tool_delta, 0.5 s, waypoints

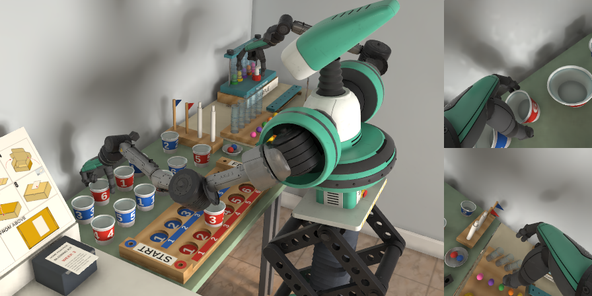R 124 689 1850, -5 100 3, -87 -6 50, 82, tips 15 -1 124, 24 95 125, 6 95 126, -10 41 66, -22 39 60. L -379 936 1414, 0 100 0, 87 0 -48, 82, tips 15 2 124, 24 -96 126, 6 -96 125, -10 -40 67, -21 -40 60. Base. Camera 998, 1 49 87, 100 -2 0

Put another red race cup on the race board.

R500501499500500500501t500500500i500500501m500500500r500500500l500500500 L500500499501500501482t500489500i500510500m500511500r500500500l499500500 B500500500
